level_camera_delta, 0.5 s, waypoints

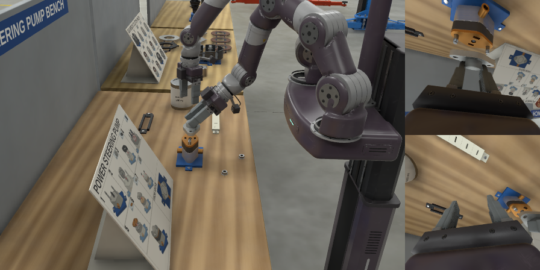R -34 582 1411, -1 100 0, 57 0 -82, 66. L -22 584 1217, -74 65 -19, 24 -1 -97, 35. Base. Camera 729, 1 46 89, 100 -2 0

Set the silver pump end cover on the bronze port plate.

R500500500501499501500 L498514504500500500490 B500500500
